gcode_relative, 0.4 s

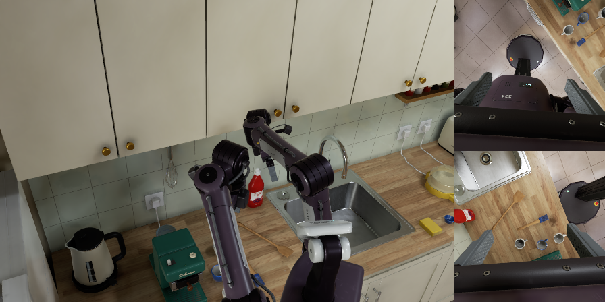R 314 -496 532, -25 -12 -96, -45 89 1, 110. L 306 -37 692, 0 0 -100, 0 -100 0, 110. Camera 51 702 1489, 27 -76 -59, -94 -35 2

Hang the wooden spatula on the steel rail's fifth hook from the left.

T1 G91 G1 X1.4 Y-19.4 Z-46.0 A-1.3 B4.5 C15.6 S110.0
T2 G91 G1 X0.1 Y-0.5 Z-0.1
